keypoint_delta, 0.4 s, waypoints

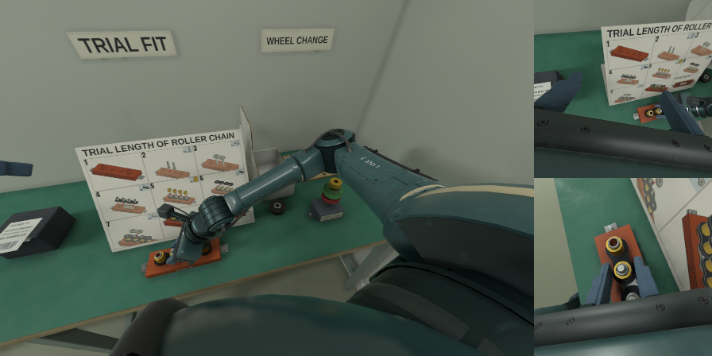R -247 466 219, -67 74 -7, -10 -1 99, 31. L -445 176 224, 11 71 70, 99 -1 -15, 110. Base. Head -29 42. Camera 509, 0 67 74, 100 0 0

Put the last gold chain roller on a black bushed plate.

R504458502500500494500499514 L500500500 B500500500 E500500
